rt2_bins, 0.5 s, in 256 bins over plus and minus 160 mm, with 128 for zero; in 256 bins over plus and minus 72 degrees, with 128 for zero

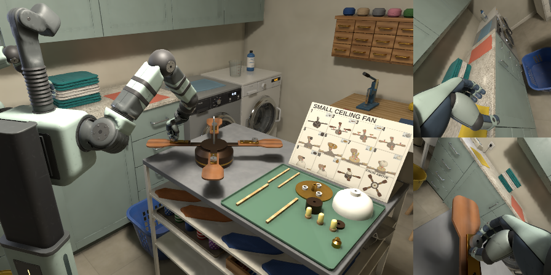R 491 -256 119, 1 -1 -100, 49 87 0, 19, tips 11 20 104, 17 53 105, 3 50 105, -10 46 102. L 426 330 283, 0 0 -100, -99 -17 0, 48, tips 13 -9 104, 17 -70 106, 4 -70 105, -10 -71 103. Base. Camera -704 -768 712, 87 26 -42, 28 -96 -1

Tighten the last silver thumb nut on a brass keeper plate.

0 128 127 128 129 128 29 243 128 128 128 128 128 128 128 128 128 128 128 128 128 128 128 128 128 128 103 128 128 128 128 128 128 128 128 128 128 128 128 128 128 128
